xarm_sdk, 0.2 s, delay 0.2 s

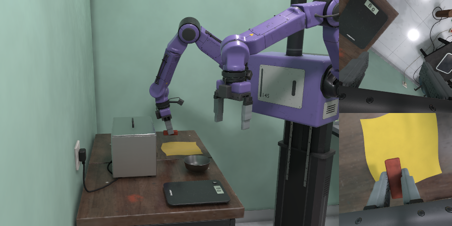R 257 -509 86, -21 14 -97, 58 82 0, 24. L 524 100 321, 0 0 -100, 0 100 0, 94. Base. Camera 1327 778 622, -62 -74 -26, -77 64 0
right.set_servo_cartesian([257.4, -509.5, 85.9, -179.7, -14.8, 144.8])
right.set_gripper_position(218)
left.set_servo_cartesian([524.5, 100.3, 321.4, 179.9, -0.1, 180.0])
left.set_gripper_position(850)
base.move(0.0, 0.0, 0.0)

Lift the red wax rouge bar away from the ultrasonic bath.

right.set_servo_cartesian([244.8, -466.1, 67.8, -179.7, -14.8, 145.3])
right.set_gripper_position(153)
left.set_servo_cartesian([524.6, 100.4, 321.3, 180.0, -0.1, 180.0])
